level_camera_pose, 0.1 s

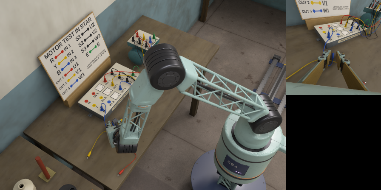R -164 1442 943, -25 64 72, 94 0 33, 24. Base. Camera 2281, 0 78 62, 100 1 0
R459860486475564572594500533024 B500500500

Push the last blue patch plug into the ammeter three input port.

R459863486475564572594500533024
